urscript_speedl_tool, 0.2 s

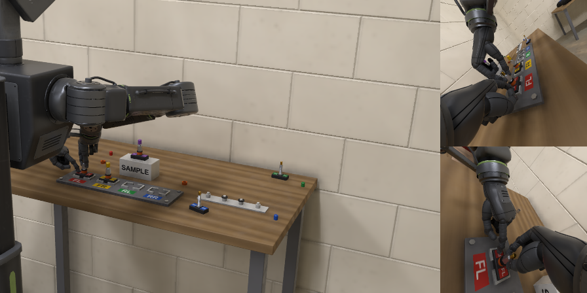R -403 649 1718, 0 100 0, -35 0 94, 1, tips 8 30 105, 19 48 106, 5 38 58, -8 35 52, -18 34 47. L -477 690 1732, 22 97 1, -97 23 -6, 0, tips 28 -66 79, 24 -92 102, 4 -34 54, -8 -32 50, -18 -32 46. Base. Camera 1567, 2 31 95, 100 -5 0

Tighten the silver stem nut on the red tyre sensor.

speedl(in_tool([0.000, 0.000, 0.000, 0.00, 0.00, 0.00]), a=5) # right
rq_move(255) # right
set_thumb([0.005, 0.009, -0.013]) # right
set_index([-0.005, -0.004, -0.006]) # right
set_middle([0.000, 0.000, 0.000]) # right
set_ring([0.000, 0.000, 0.000]) # right
set_little([0.000, 0.000, 0.000]) # right
speedl(in_tool([0.000, 0.000, 0.000, 0.00, 0.00, 0.00]), a=5) # left
rq_move(255) # left
set_thumb([0.000, 0.000, 0.000]) # left
set_index([0.000, 0.000, 0.000]) # left
set_middle([0.000, 0.000, 0.000]) # left
set_ring([0.000, 0.000, 0.000]) # left
set_little([0.000, 0.000, 0.000]) # left
set_base([0.000, 0.000, 0.00])
